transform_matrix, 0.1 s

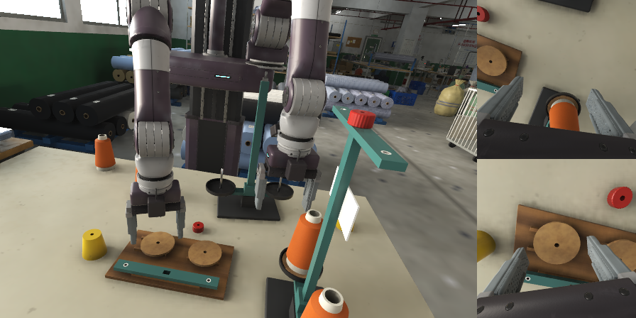R 507 15 48, 0 0 -100, -42 91 0, 87. L 462 277 151, 0 0 -100, -20 98 0, 94. Base. Camera 946 213 460, -91 -8 -42, -13 99 10
right matrix: -0.909 -0.416 -0.001 0.507 -0.416 0.909 0.002 0.015 0.000 0.002 -1.000 0.048; gripper: 0.087
left matrix: -0.979 -0.202 -0.001 0.462 -0.202 0.979 0.005 0.277 0.000 0.005 -1.000 0.151; gripper: 0.094
base: 0.000 0.000 0.000

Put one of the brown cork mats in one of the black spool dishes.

right matrix: -0.909 -0.416 0.003 0.508 -0.416 0.909 0.003 0.015 -0.004 0.002 -1.000 0.032
left matrix: -0.979 -0.202 -0.002 0.461 -0.202 0.979 0.005 0.277 0.001 0.005 -1.000 0.151
